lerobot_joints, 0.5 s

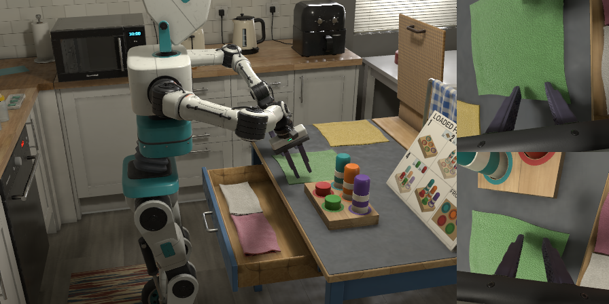R joints 85 46 -101 110 -119 70 -19, 515 -190 896, 38 0 -93, -93 -2 -38, 36. L joints 86 20 -102 100 59 -66 3, 516 3 898, 41 -16 -90, -91 -10 -40, 47. Torso joints 398. Base. Camera 3 -1851 1776, 13 90 -42, 99 -16 -3
{"right_j1.pos": 85.5, "right_j2.pos": 45.8, "right_j3.pos": -100.7, "right_j4.pos": 110.4, "right_j5.pos": -119.4, "right_j6.pos": 69.7, "right_j7.pos": -19.3, "right_grip.pos": 28, "left_j1.pos": 86.2, "left_j2.pos": 20.0, "left_j3.pos": -102.4, "left_j4.pos": 100.3, "left_j5.pos": 59.4, "left_j6.pos": -65.8, "left_j7.pos": 3.2, "left_grip.pos": 37, "t1.pos": 398.5, "forward.pos": 0.0, "left.pos": 0.0, "turn_left.pos": 0.0}

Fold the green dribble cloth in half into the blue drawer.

{"right_j1.pos": 87.4, "right_j2.pos": 32.5, "right_j3.pos": -97.1, "right_j4.pos": 77.7, "right_j5.pos": -94.3, "right_j6.pos": 77.2, "right_j7.pos": -44.8, "right_grip.pos": 44, "left_j1.pos": 85.6, "left_j2.pos": 10.9, "left_j3.pos": -94.8, "left_j4.pos": 66.1, "left_j5.pos": 88.9, "left_j6.pos": -71.6, "left_j7.pos": -32.7, "left_grip.pos": 44, "t1.pos": 398.6, "forward.pos": 0.0, "left.pos": 0.0, "turn_left.pos": 0.0}
